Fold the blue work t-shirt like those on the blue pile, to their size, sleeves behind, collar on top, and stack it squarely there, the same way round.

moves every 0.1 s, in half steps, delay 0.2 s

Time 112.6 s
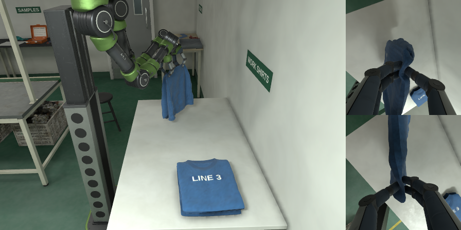C529 R489640635516598508587490452002t500486644i512504646m488505646e450615555 L510640675527595483584468456002t500510644i512491646m488491647e429631633

R467496533498508521500 L476498529493510481500
R468496535500508520500 L478496528493510481500
R468498535500508520500 L478498528493510481500
R469498532500508520500 L478498528493508481500
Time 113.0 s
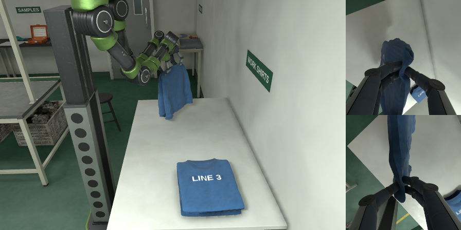C529 R483640641505600506585499448002t500486644i512504646m488505646e451612559 L507640680537590477577457454002t500510644i512491646m488491646e428631635

R471498529499506518500 L477498526494506483500
R472498526499506516500 L478498523495506485500
R479496521500504513500 L482498517496506486500
R483498515501504511500 L486498513496506491500
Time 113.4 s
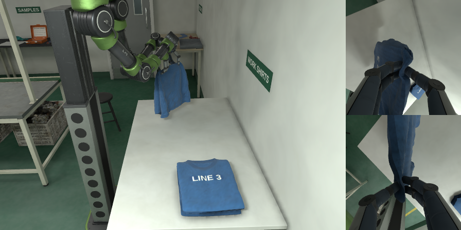C529 R478640647493600506582509444002t500486644i512504646m488505646e452609562 L503640685545585472570447452002t500510644i512491646m488491646e427630637

R490498507
Lm500525487
hold
hold
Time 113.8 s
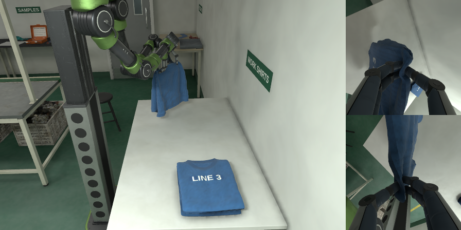C529 R475639651487599506580514442002t500486644i512504646m488505646e453607564 L501640688549581468565442451001t500510644i512491646m488492646e427630639

hold
hold
hold
hold
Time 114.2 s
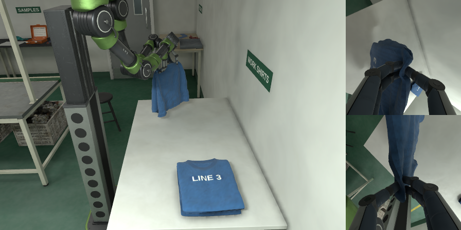C529 R475639651487599506580514442002t500486644i512504646m488505646e453607565 L501640688549581468565442451001t500510644i512491646m488492646e427630639

B500499496
B501496487
B502492476
B503488465
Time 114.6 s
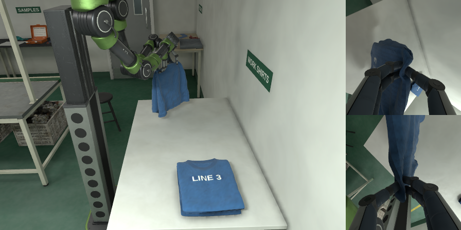C529 R475640650487599506580514442002t500486644i512504646m488505646e453607564 L502640688549581468564441451001t500510644i512491646m488492646e427630639

B504485454
B504482445
B505480437
B505478431
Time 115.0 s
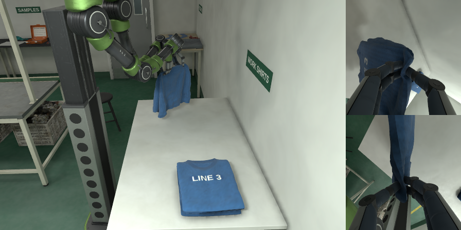C529 R484640638487599507574514434002t500486644i512504646m488505646e454607554 L515640672545581463559441445001t500510644i512491646m488492646e436630631

B505476426
B505475423
B505475422
B505475423
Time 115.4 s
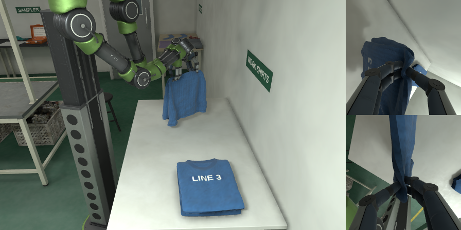C529 R500640609489599510558514420002t500486644i512504646m488505646e452607533 L537640636537581454547442434001t500510644i512491646m488492646e451630612

B505476426
B505478430
R496498502498500501500 L496498502499500498500 B505480436
B504482443
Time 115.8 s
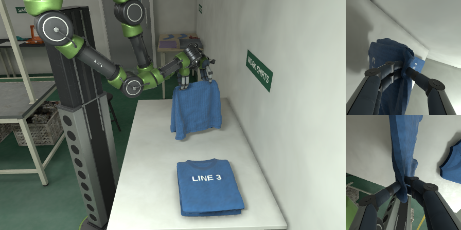C529 R509639573492599512538514409002t500486644i512504646m488505646e446607511 L551640591525581447530442424001t500510644i512491646m488492646e462630588

B503484452
B503488462
B502492473
B501495485
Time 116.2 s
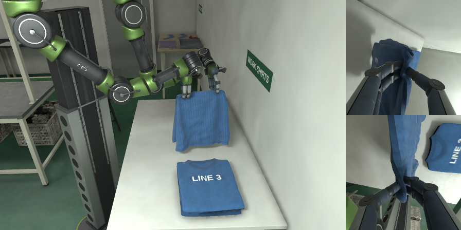C529 R511639546493599513522514403001t500486644i512504646m488505646e438607496 L555640556516581443516441421001t500510644i512491646m488492646e467630569

hold
hold
hold
hold
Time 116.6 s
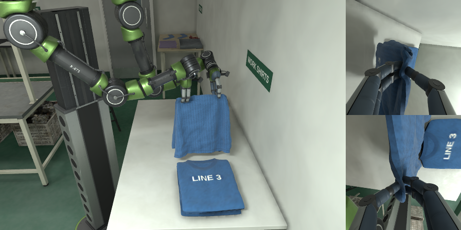C529 R510639537494599513516514402002t500486644i512504646m488505646e435607491 L555640545513581443512441420001t500510644i512491646m488492647e468630563

hold
hold
hold
hold
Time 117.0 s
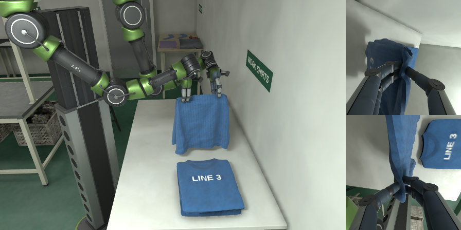C529 R510640538494599513517514402002t500486644i512504646m488505646e435607491 L555640546513581442512441420001t500510644i512491646m488492647e468630563

hold
hold
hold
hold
